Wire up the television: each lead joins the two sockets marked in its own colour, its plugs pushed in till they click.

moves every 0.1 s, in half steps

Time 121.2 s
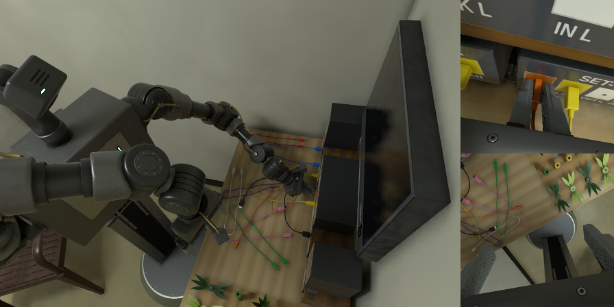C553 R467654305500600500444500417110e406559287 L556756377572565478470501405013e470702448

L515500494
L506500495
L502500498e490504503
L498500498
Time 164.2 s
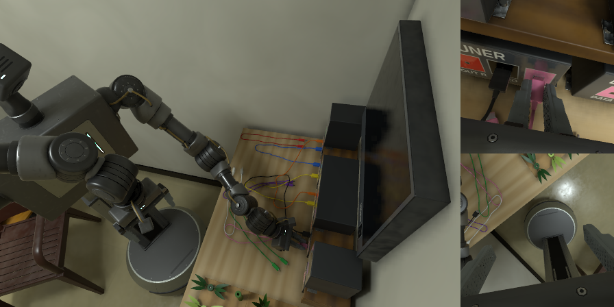C553 R432654314500600500433500425110e368559304 L538756324572565477470500405016e456705399

hold
L517500494
L523500492
L527500491
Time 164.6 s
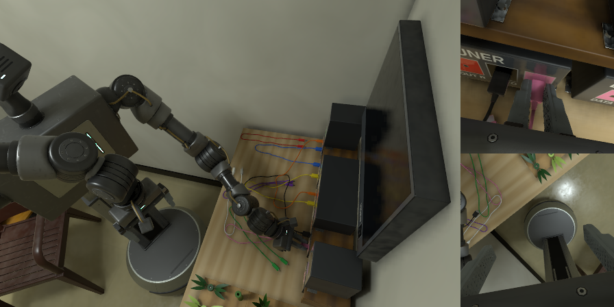C553 R432654314500600500433500425110e368559304 L539756323572566477470500405016e456705398

L525500492
L525500492
hold
L515500494
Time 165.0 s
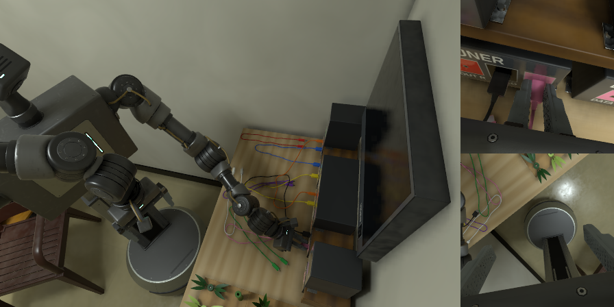C553 R431654314500600500433500425110e368559304 L539756323572566478470501405016e457704397

L506500499
L502500500497500497500
L498500500
hold
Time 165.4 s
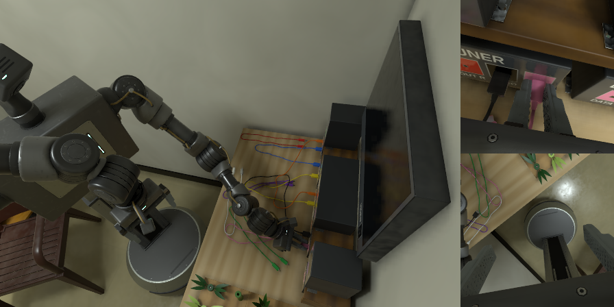C553 R433654313500600500433500425110e368559304 L539756323573565477470500405016e456705399

L498500499
hold
hold
L498500500500500500510
L498500500500500500509
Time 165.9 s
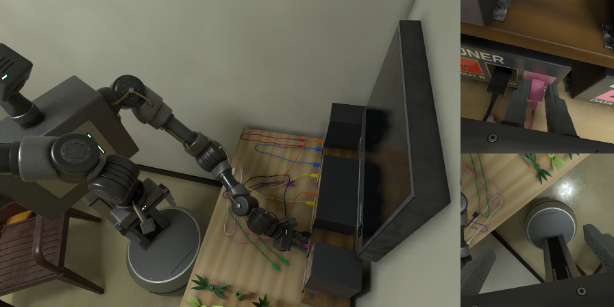C553 R433654313500600500433500425110e368559304 L539756323573564477470500405026e456705399

hold
hold
L490490502
L471474509
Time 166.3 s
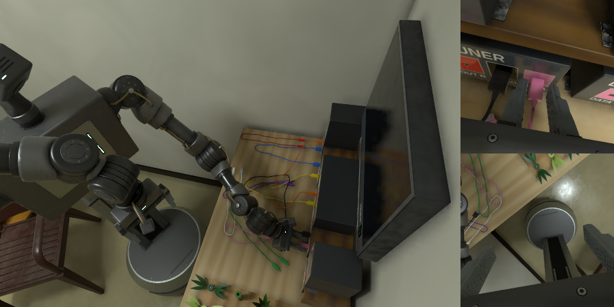C553 R433654313500600500433500425110e368559304 L537755324573565477470500405025e456705400

L450462513500506500500e488520550
L435462510500518500500e483524564
L433474504500530500500
L442488498500538500500
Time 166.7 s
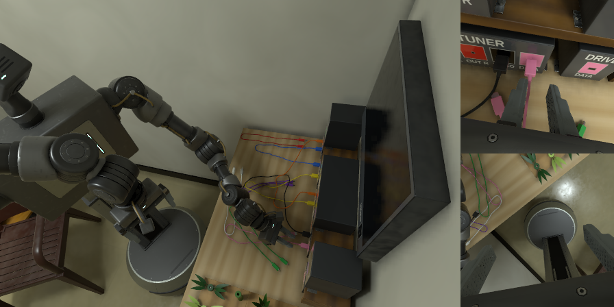C553 R432654314500600500433500425110e368559304 L527749325570564470460500408025e453709411

L447500493500542500500
L448502490500542500500
L448506490500542500500
L450510490500542500500
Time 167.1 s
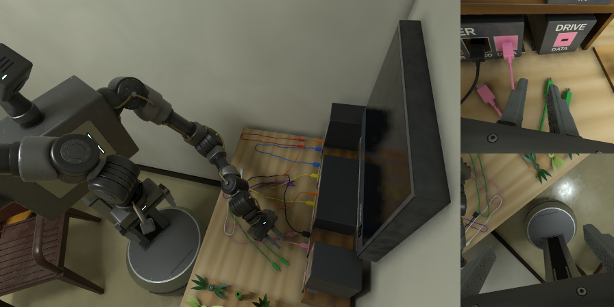C553 R433654313500600500433500425110e368559304 L515749324558564450434500425025e451711421

L460524489500534500500
L479540489498522500500e495504503
L494542491e492506492
L499526494500504502500e494504491
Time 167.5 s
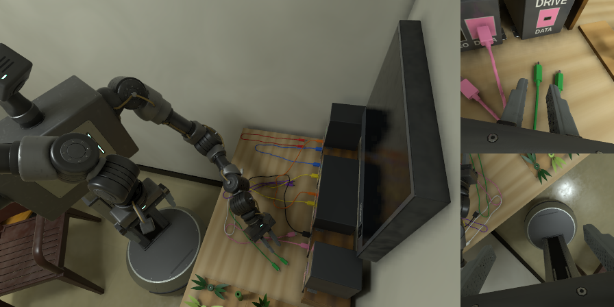C553 R433654314500600500433500425110e368559304 L511756322550564442425500434025e450712423

hold
L500500500
hold
hold
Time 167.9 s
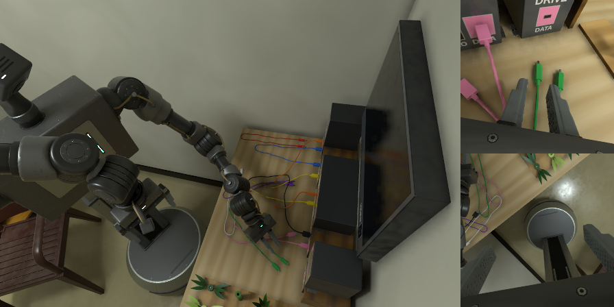C553 R432654314500600500433500425110e368559304 L512756322550565442424500435025e450712422

L502506493500494500500
L506514484500488500500
L510522475500482500500
L516524471500482498500
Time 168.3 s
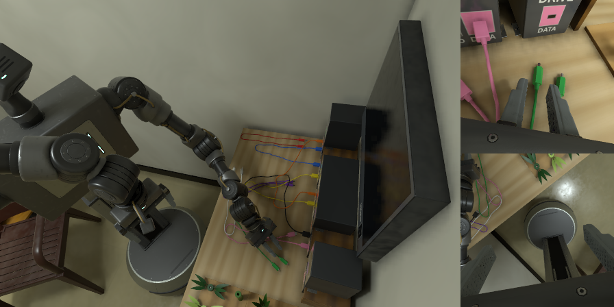C553 R432654314500600500433500425110e368559304 L513759318554565446430500429025e449713418

L520528472500488498500
L523528476
L524526480
L520522483
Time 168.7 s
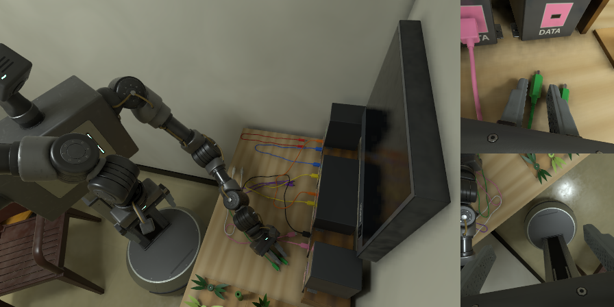C553 R433654313500600500433500425110e368559304 L517765314557564448433500426025e449712409

L514512488
hold
hold
hold
hold
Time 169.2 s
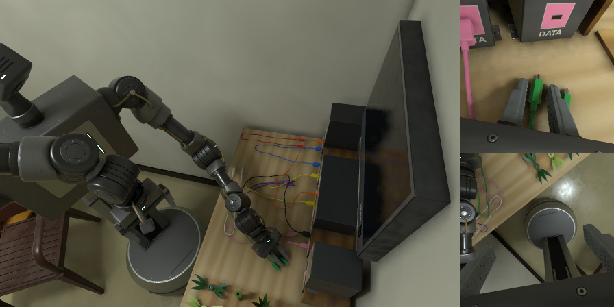C553 R432654313500600500433500425110e368559304 L519766312557564448433500426025e450711406

hold
L500500500500500500475
hold
hold
hold
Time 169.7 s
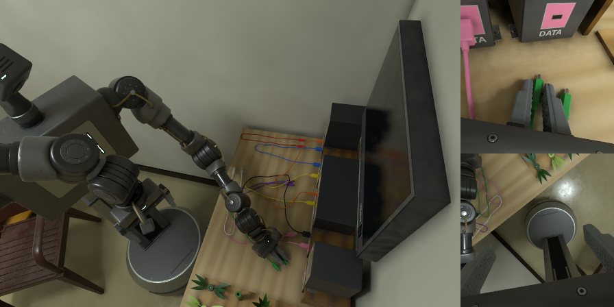C553 R432654313500600500433500425110e368559304 L519766313557564448433500426013e450711406

hold
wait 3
L493474504
L487446514500498500500
L495426538500494500500e501506553
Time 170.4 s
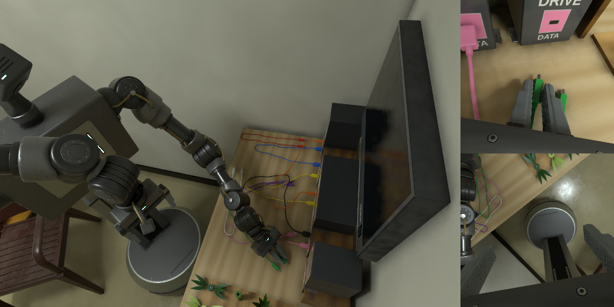C553 R433654313500600500433500425110e368559304 L517761313557564449433500426013e450711409

L508424566500490500500e502504565
L527434590500488500500e504500575
L538446604500486500500
L546456610500484500500
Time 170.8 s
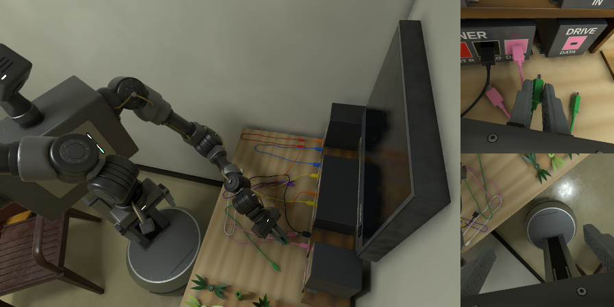C553 R432654313500600500433500425110e368559304 L521748329561564453439500421013e451711423

L546458610500482500500
L546458610500482500500e502488567
L544458611500484500500e499486562
L544456611500484500500e501484560
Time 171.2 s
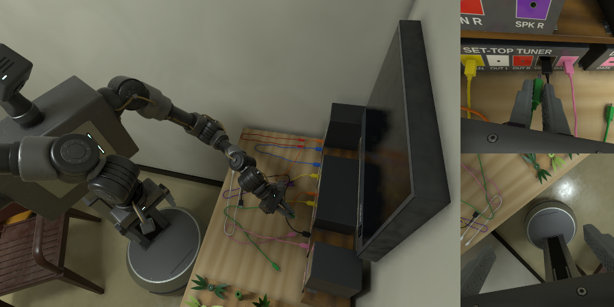C553 R433654313500600500433500425110e368559304 L530740351565564460448500414013e452709437

L546456610500482500500e504480557
L546458610500482500500e505480552
L546458610500482500500e506476550
L544456611502484500500e506474548
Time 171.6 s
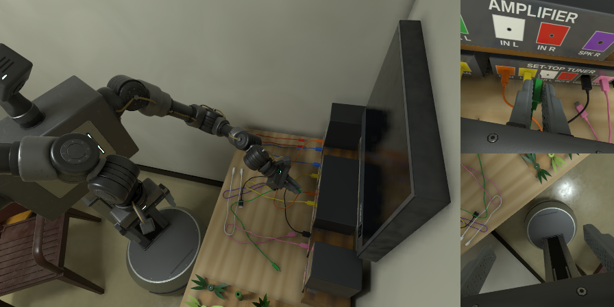C553 R433654314500600500433500425110e368559304 L539732372570564468459499409013e452705448

L546458608502484500500e509472543
L553468598500484502500e515472533
L562480581500486502500e519474520
L563498544500490500500
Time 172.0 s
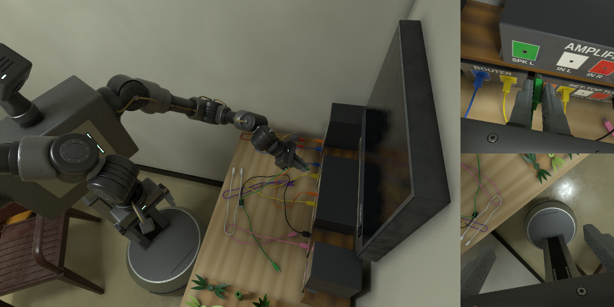C553 R432654314500600500433500425110e368559304 L549725391572565475468499405013e455699455

L555514513
L532516496
hold
L500500498
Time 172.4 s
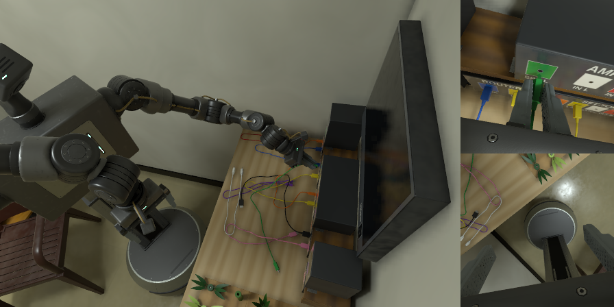C553 R433654313500600500433500425110e368559304 L557727393573564477470500405013e458698453

hold
hold
hold
L507500496
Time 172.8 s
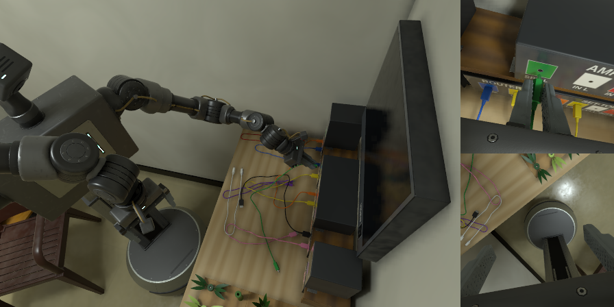C553 R432654314500600500433500425110e368559304 L557727393573564477470500405013e458698453

L513500495
L519498493
L517500494
L513498495
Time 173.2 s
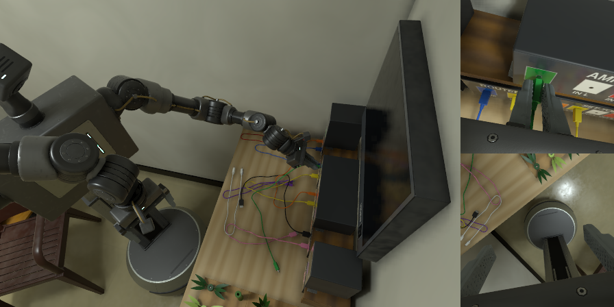C553 R432654314500600500433500425110e368559304 L559728392573565477470500405013e460697451

hold
hold
hold
hold
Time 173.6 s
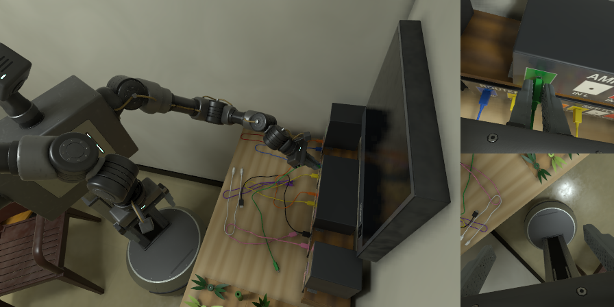C553 R432654314500600500433500425110e368559304 L559728392572565477470500405013e460697450

L517500494
L523500492
L527500491
L527500491
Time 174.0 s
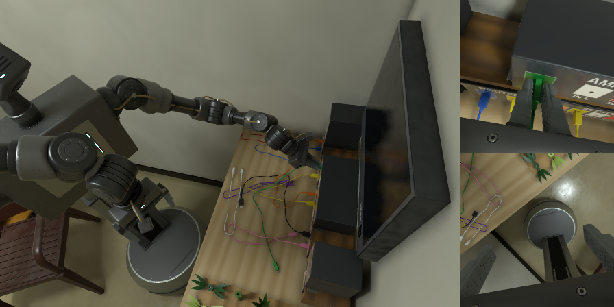C553 R432654314500600500433500425110e368559304 L560728392572566478470500405013e461696449

L525498492
L523498492
L516498496
L506498499
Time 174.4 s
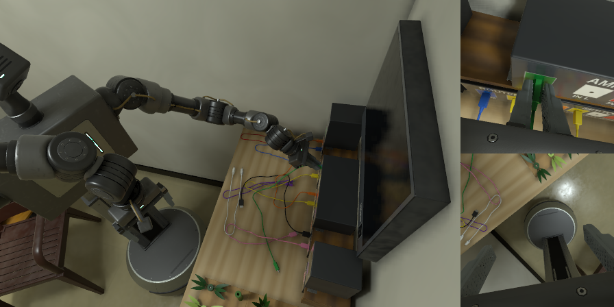C553 R432654314500600500433500425110e368559304 L560728392572566478470500405013e462696449

L500498500
L498498499
L498498499
hold
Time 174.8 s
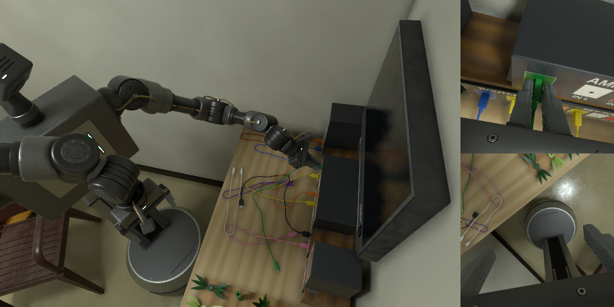C553 R433654313500600500433500425110e368559304 L560728392573565477470500405013e461696450

hold
L498498499500500500512
hold
hold
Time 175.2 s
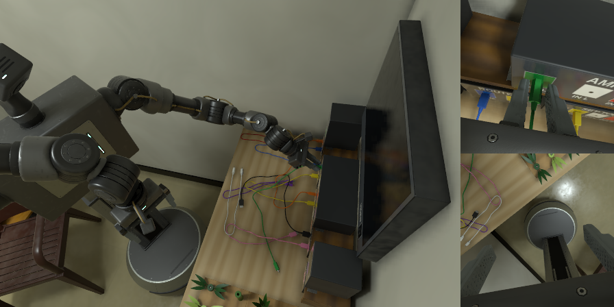C553 R433654313500600500433500425110e368559304 L560728392573565477470500405025e461696450

hold
L496498501
L483484506
L468470510e484506520
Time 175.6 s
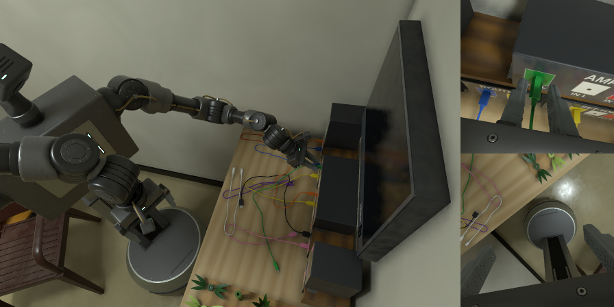C553 R433654313500600500433500425110e368559304 L558726392573565477470500405025e460697451

L458462515e481508521
L460464512
L473476509
L488490503500500500500
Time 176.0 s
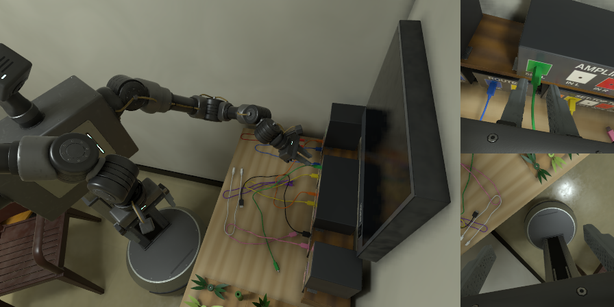C553 R432654314500600500433500425110e368559304 L551720395573565477470500405025e457698455

hold
hold
hold
Le507488511
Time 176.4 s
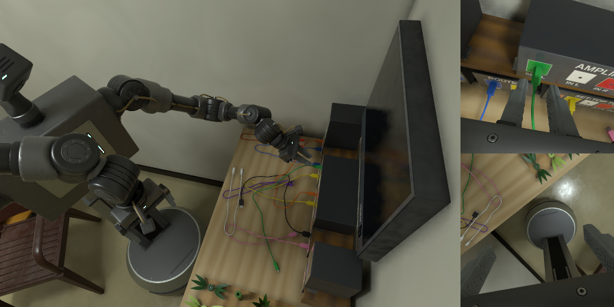C553 R433654313500600500433500425110e368559304 L552720395573564477470500405025e457698455

Le517468527
Le527448541
Le531438542
Le530436538
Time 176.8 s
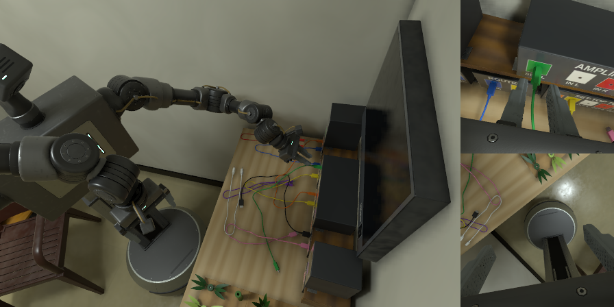C553 R433654314500600500433500425110e368559304 L552720395573564477470500404025e461689461

L500500498e531436532
Le527442524
hold
hold
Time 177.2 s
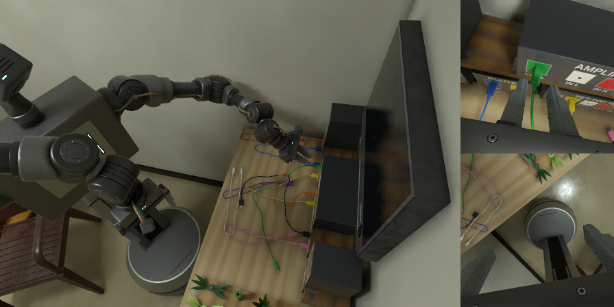C553 R432654313500600500433500425110e368559304 L552720394573564477470500404025e466679466

hold
L487504505497492503500
L474510511496482507500
L458514515493470512500
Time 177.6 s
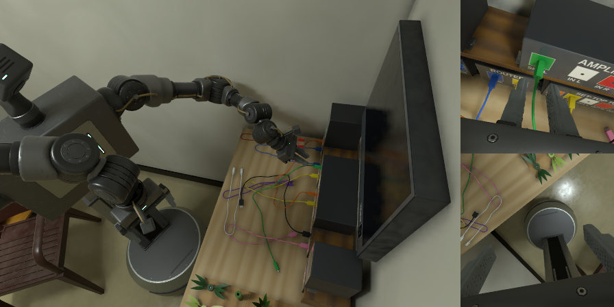C553 R433654314500600500433500425110e368559304 L549721396573566481478497403025e465680466

L450518515491464513500
L447520517491460515500
L447522517491460515500
L451518517491462515500
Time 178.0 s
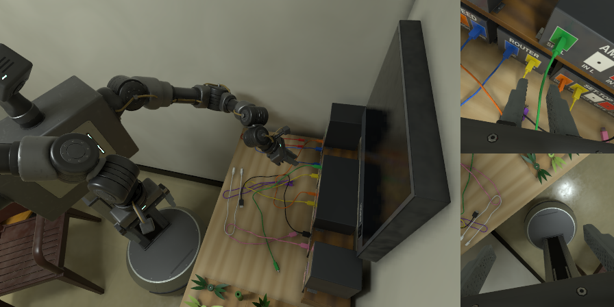C553 R432654314500600500433500425110e368559304 L540725399570571494501490400025e463687462

L453516512493466512500e505534445
L461510501492474510500e537474468
L471508501496480507500e568410499
L478510510498482507500e571386513
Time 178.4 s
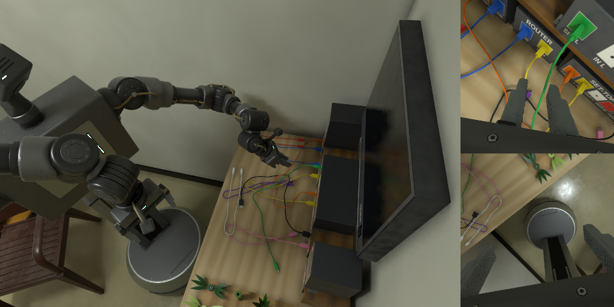C553 R432654313500600500433500425110e368559304 L531727399565576503521486403025e469684456

L478512518498482509500e559396506
L477510514496482509500e546416495
L476508512496482509500e540426486
L471508509496480509500e540426480
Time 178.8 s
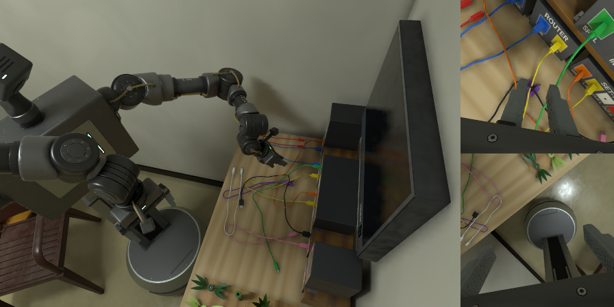C553 R433654314500600500433500425110e368559304 L528729402561579508531485406025e478666456

L468512510496478509500e539426476
L464514513494476510500e532432471
L456516515493470512500e528440464
L448518515491464515500e527444458
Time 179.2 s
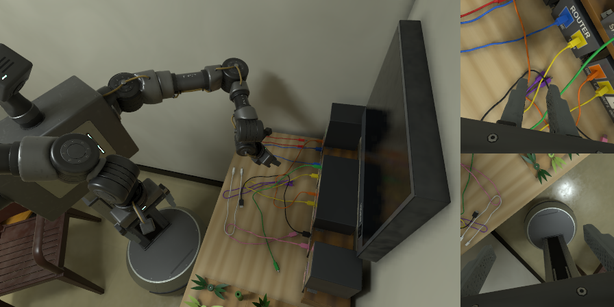C553 R433654314500600500433500425110e368559304 L519732404553583515550483415025e485653451

L442520517491462515500e521456460
L441520519492460516500e515466469
L440520517492460516500e510478475
L440520515492458516500e509482477
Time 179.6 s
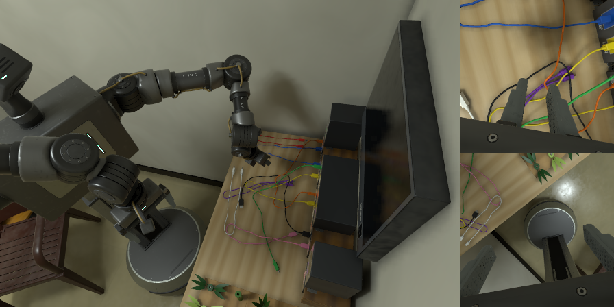C553 R432654313500600500433500425110e368559304 L510735407541589521570484430025e488646445

L439520513491460515500e508480482
L439520513491460515500e507478486
L441518513489460515500e504474493
L441518511489460515500e504476499
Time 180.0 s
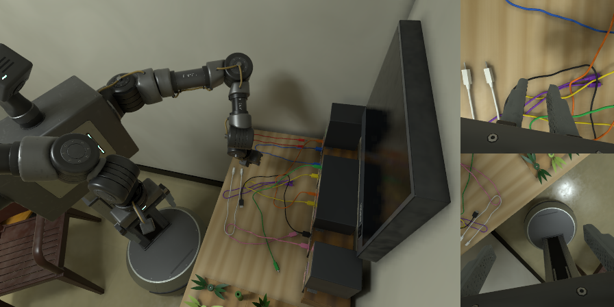C553 R432654313500600500433500425110e368559304 L497740410524594525589488456025e489641442

L441518511489460515500e500488506
L439520511490460517500
L441526513492460516500
L443532512491462515500
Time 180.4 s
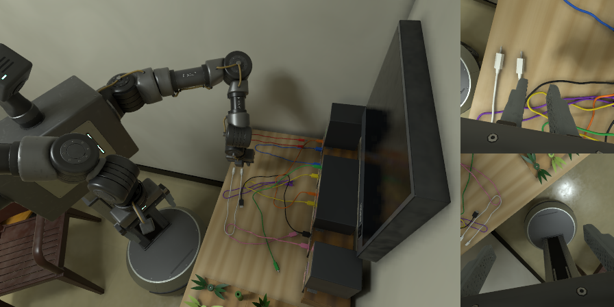C553 R432654314500600500433500425110e368559304 L485744412508597523598496482025e489641444

L457544509492472510500
L473554507496484507500
L491542504
L499520502
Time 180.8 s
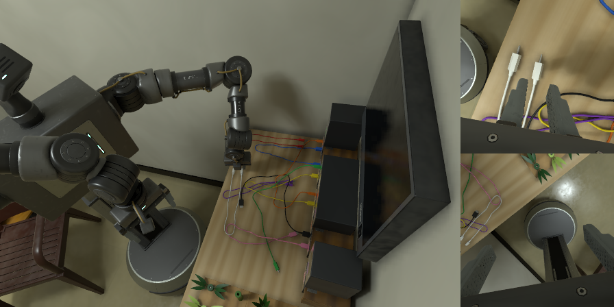C553 R433654314500600500433500425110e368559304 L481753414502598521600500492025e488646445

L500504500
hold
hold
hold
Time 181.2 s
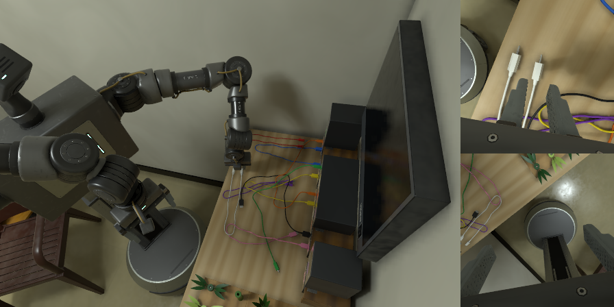C553 R432654314500600500433500425110e368559304 L480753414502598521600500492025e488647445

L501520504
L504542507
L502554510
L502552510
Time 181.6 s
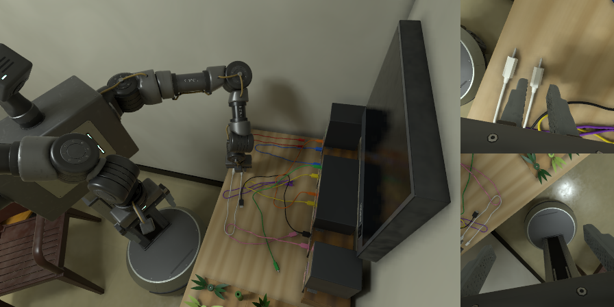C553 R433654313500600500433500425110e368559304 L481761415502598521600500492025e487650444

L500546510
L500540510
L500526506
hold
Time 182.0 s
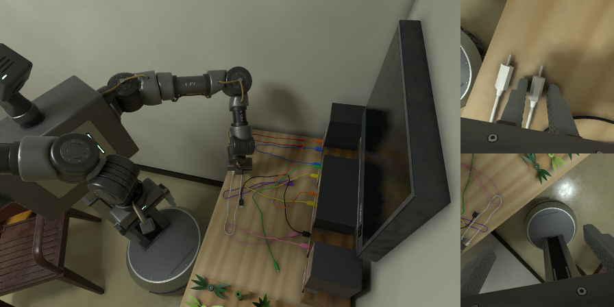C553 R432654314500600500433500425110e368559304 L481767417502598521600500492025e487655444

hold
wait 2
L500498498500500500475
hold
hold
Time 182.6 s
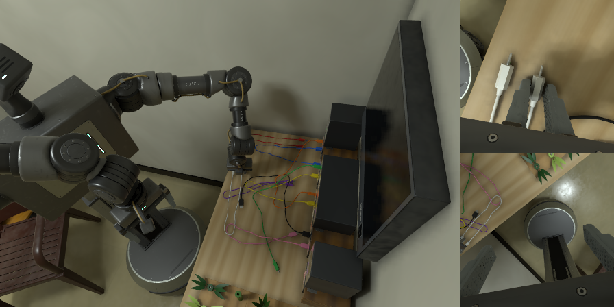C553 R433654314500600500433500425110e368559304 L481767416502598521600500492014e487655444

hold
hold
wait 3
L500474500
L500448502500502500500
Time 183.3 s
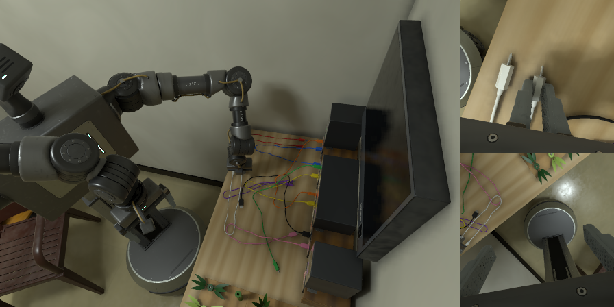C553 R433654313500600500433500425110e368559304 L481766416502598521600500492013e487654444

L511432501500510500500
L523438502500518500500
L538462503500528500500
L548486502500536500500
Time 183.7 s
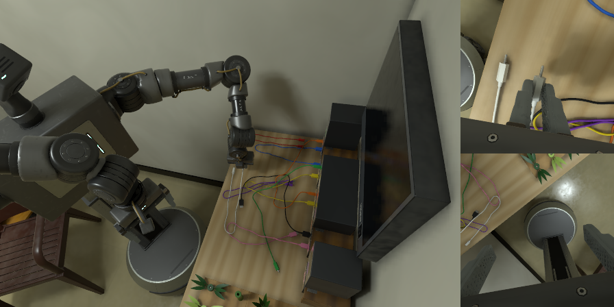C553 R432654314500600500433500425110e368559304 L485755417504598520598500481013e487647449

L554500503500542500500
L556502502500542500500
L554502503500542498500e500490502
L554502503500542498500
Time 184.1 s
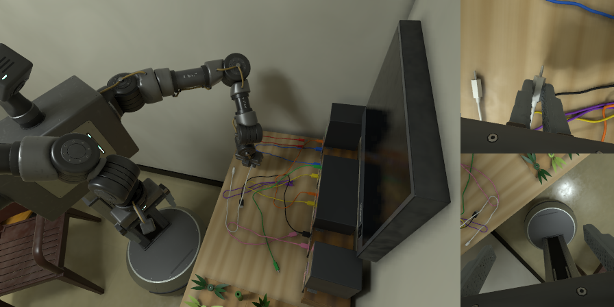C553 R433654314500600500433500425110e368559304 L496755417509598518589500454013e486646450

L554500503500542498500
L554500503500542500500
L554502503500542500500
L554502503500542500500
